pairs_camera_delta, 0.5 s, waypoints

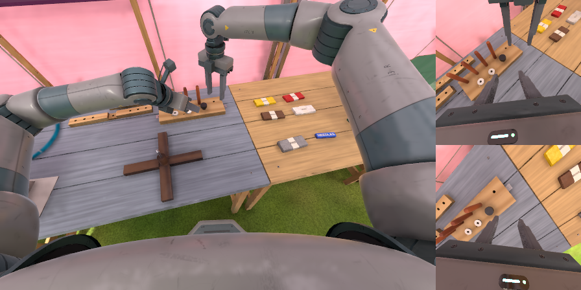R -9 -227 673, 0 56 83, 81 48 -33, 56. L -114 -155 613, 29 -5 96, 90 36 -25, 58. Base. Camera 582, 0 -56 -83

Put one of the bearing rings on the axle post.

R: position x=+0 y=+0 z=+0 rotation rx=+0.1 ry=-0.1 rz=+0.0 | L: position x=-117 y=-22 z=+34 rotation rx=+0.4 ry=-21.0 rz=-30.8 | base forward=+0 left=+0 turn_left=+0.0
